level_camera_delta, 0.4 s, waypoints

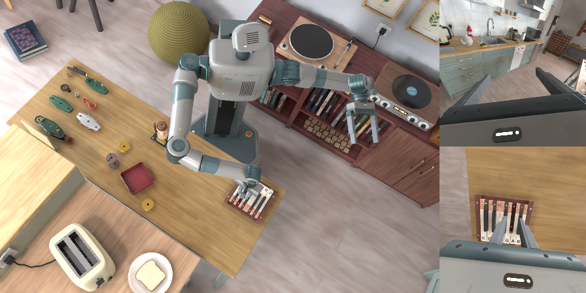R 273 1834 588, -1 100 -2, -82 0 57, 33. L 761 1496 736, 12 32 -94, -91 -35 -23, 128. Base. Camera 1945, 8 91 41, 100 -8 0

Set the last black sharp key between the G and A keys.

R336486503493517506507 L499500500500500500500 B500500500
